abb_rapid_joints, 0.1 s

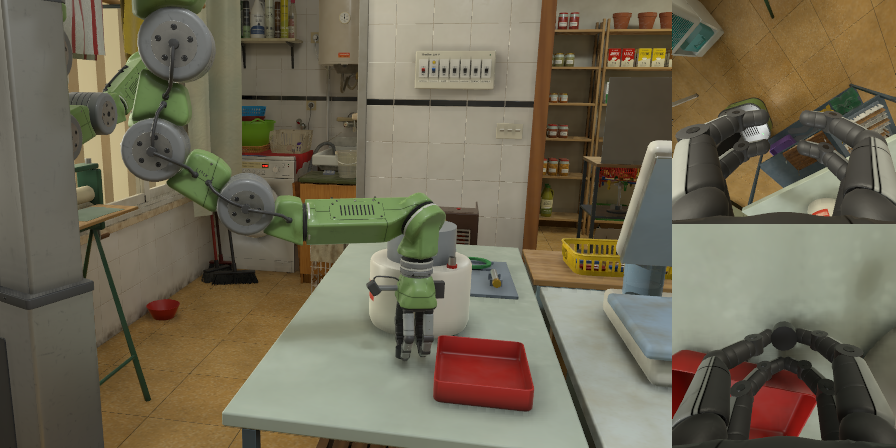R joints 51 -14 59 46 36 -111 -51, 338 -514 29, -1 0 -100, 81 59 0, 19, tips 19 -17 145, 18 18 146, -18 4 145, -18 -4 145. L joints 23 9 83 25 108 161 -113, 525 387 304, 0 0 -100, 95 -31 0, 30, tips 18 23 131, 18 -23 131, -18 -23 131, -18 23 131. Torso joints 785. Base. Camera -651 -947 503, 83 51 -21, 52 -85 1
T_ROB_R: MoveAbsJ [50.9,-14.1,59.0,45.9,35.9,-110.8,-51.0], vmax, fine, tool0;
T_ROB_R: g_MoveTo 19.0;
T_ROB_R: Set_thumb [18.6,-17.1,145.1];
T_ROB_R: Set_index [18.4,17.8,145.5];
T_ROB_R: Set_middle [-18.4,4.3,144.7];
T_ROB_R: Set_ring [-18.4,-4.3,144.7];
T_ROB_L: MoveAbsJ [23.2,9.4,82.7,25.5,108.2,161.3,-113.4], vmax, fine, tool0;
T_ROB_L: g_MoveTo 29.6;
T_ROB_L: Set_thumb [18.4,22.8,130.7];
T_ROB_L: Set_index [18.4,-22.8,130.6];
T_ROB_L: Set_middle [-18.4,-22.8,130.6];
T_ROB_L: Set_ring [-18.4,22.8,130.6];
Set_torso [784.5];
Set_base [0.0,0.0,0.0];

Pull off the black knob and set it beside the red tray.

T_ROB_R: MoveAbsJ [50.9,-13.3,56.7,45.5,34.4,-108.0,-52.3], vmax, fine, tool0;
T_ROB_R: g_MoveTo 4.4;
T_ROB_R: Set_thumb [18.5,20.7,120.2];
T_ROB_R: Set_index [18.4,-33.7,104.3];
T_ROB_R: Set_middle [-18.4,-41.7,98.9];
T_ROB_R: Set_ring [-18.4,41.8,98.9];
T_ROB_L: g_MoveTo 29.2;
T_ROB_L: Set_thumb [18.4,22.5,131.1];
T_ROB_L: Set_index [18.4,-22.6,130.8];
T_ROB_L: Set_middle [-18.4,-22.6,130.8];
T_ROB_L: Set_ring [-18.4,22.6,130.8];
Set_base [-0.1,0.1,0.0];
